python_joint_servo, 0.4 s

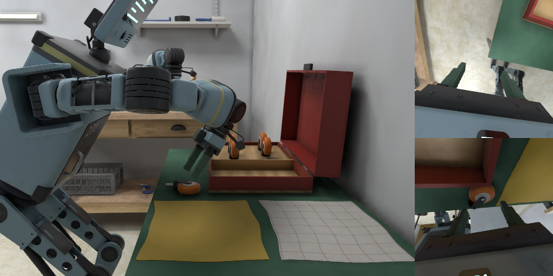R joints 130 37 -107 93 -63 104 -140, 444 -232 868, -53 -16 -83, 27 -96 1, 72. L joints 145 79 -88 129 110 -106 53, 358 358 999, 0 0 -100, 0 -100 0, 79. Torso joints 341. Base. Camera 471 -1185 1150, 2 98 -19, 100 -2 0
right.servo_j([2.261, 0.641, -1.862, 1.628, -1.108, 1.823, -2.449])
right.gripper.move(0.072)
left.servo_j([2.537, 1.383, -1.539, 2.253, 1.916, -1.858, 0.920])
left.gripper.move(0.079)
torso.move(0.341)
base.move(0.000, 0.000, 0.000)

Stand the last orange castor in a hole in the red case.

right.servo_j([2.188, 0.644, -1.888, 1.632, -1.171, 1.756, -2.459])
left.servo_j([2.535, 1.384, -1.540, 2.254, 1.914, -1.857, 0.919])
